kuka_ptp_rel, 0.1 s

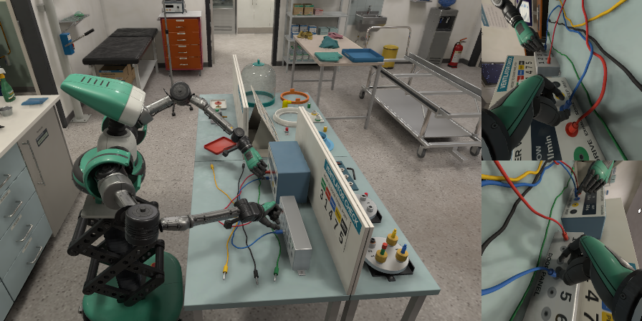R joints 112 71 -113 92 118 -28 -86, 633 -339 64, 64 -18 -74, 28 96 1, 4, tips 13 36 122, 15 65 125, 6 44 75, -10 40 66, -21 39 59. L joints 127 14 -142 78 20 16 45, 663 -8 65, 66 -11 -75, 16 99 -1, 12, tips 15 -28 124, 15 -66 125, 6 -43 74, -10 -40 66, -22 -39 60. Torso joints 210. Base. Camera 316 -1243 953, 16 83 -53, 98 -19 1

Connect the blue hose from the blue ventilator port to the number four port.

R: GRIP(36.9)
L: GRIP(12.2)
